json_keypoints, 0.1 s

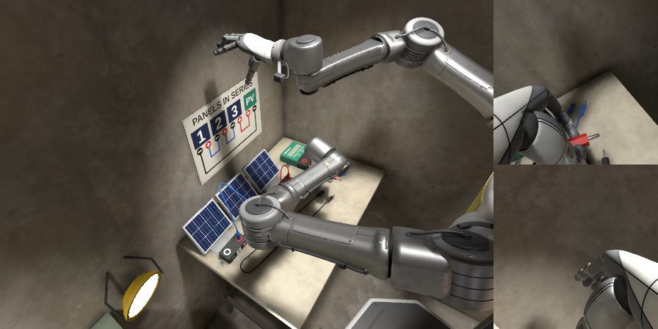R 787 163 595, 73 17 -66, 61 28 74, 104, tips 9 -10 133, 25 112 135, 7 113 135, -11 113 131. L 542 -62 141, -8 -2 -100, -35 94 1, 1, tips 18 -38 122, 19 -63 123, 7 -48 68, -11 -46 60. Base. Camera 124 628 915, 61 -43 -66, -64 -76 -10
{"right": {"points": [699.7, 142.1, 674.2, 749.4, 145.2, 548.7, 824.8, 180.1, 640.4], "thumb": [8.8, -10.0, 133.1], "index": [24.9, 112.3, 134.9], "middle": [6.5, 112.7, 135.3], "ring": [-11.4, 113.1, 131.3]}, "left": {"points": [551.5, -59.4, 260.4, 538.4, -52.1, 140.9, 545.6, -71.8, 140.7], "thumb": [17.7, -38.2, 121.7], "index": [18.8, -62.6, 123.2], "middle": [7.3, -48.2, 67.7], "ring": [-10.9, -46.3, 59.9]}, "base": [0.0, 0.0, 0.000]}

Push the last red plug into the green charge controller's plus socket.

{"right": {"points": [700.1, 141.2, 674.1, 749.7, 144.5, 548.6, 825.1, 179.3, 640.3], "thumb": [8.8, -9.9, 133.1], "index": [24.9, 112.2, 134.9], "ring": [-11.4, 113.0, 131.4]}, "left": {"points": [553.8, -92.0, 277.5, 560.1, -78.1, 158.0, 567.6, -96.6, 157.9], "thumb": [18.7, -55.2, 114.7], "index": [21.8, -46.6, 114.2], "middle": [7.3, -48.3, 67.6], "ring": [-10.9, -46.4, 59.7]}, "base": [0.0, 0.1, 0.000]}
